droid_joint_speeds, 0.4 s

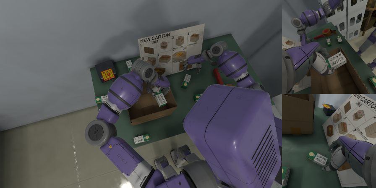R joints 62 45 -29 77 77 -81 -29, 524 -283 99, -25 3 -97, 70 70 -16, 58, tips 15 10 125, 21 83 125, 4 83 126, -13 84 122. L joints 103 30 -75 96 106 -82 -27, 427 18 244, -18 17 -97, 11 98 16, 32, tips 15 -22 124, 21 -69 126, 4 -69 125, -13 -67 122. Torso joints 463. Base. Camera 213 221 987, 32 -15 -94, -42 -91 0

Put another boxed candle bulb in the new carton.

[-0.14, -0.02, -0.01, 0.06, -0.04, 0.12, 0.02, 0.40, 0.000, 0.004, 0.000, -0.001, -0.005, 0.000, 0.000, -0.004, 0.000, 0.000, -0.003, 0.001, -0.13, 0.03, -0.04, -0.01, -0.10, 0.07, -0.09, 0.82, 0.000, 0.000, 0.000, 0.000, 0.000, 0.000, 0.000, 0.000, 0.000, 0.000, 0.000, 0.000, 0.000, 0.000, 0.000, 0.000]
